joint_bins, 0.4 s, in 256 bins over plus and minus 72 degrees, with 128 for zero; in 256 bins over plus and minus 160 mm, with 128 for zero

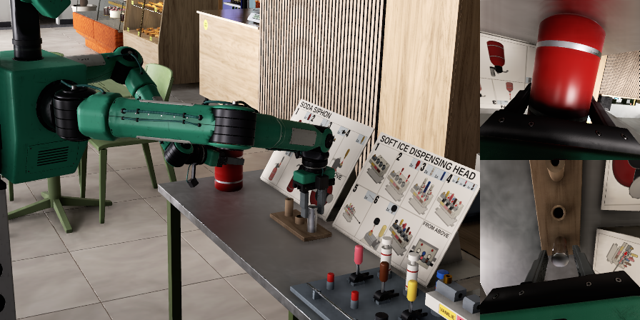R joints 93 57 -109 77 -85 74 -68, 651 -479 871, 0 0 -100, 100 -5 0, 45. L joints 92 4 -127 94 12 -82 126, 696 -29 901, 97 3 -26, -3 100 0, 89. Torso joints 620. Base. Camera -663 -1928 1624, 56 77 -30, 81 -59 1

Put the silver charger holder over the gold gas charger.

128 128 128 128 128 128 128 12 128 128 128 128 128 128 128 184 128 128 128 128
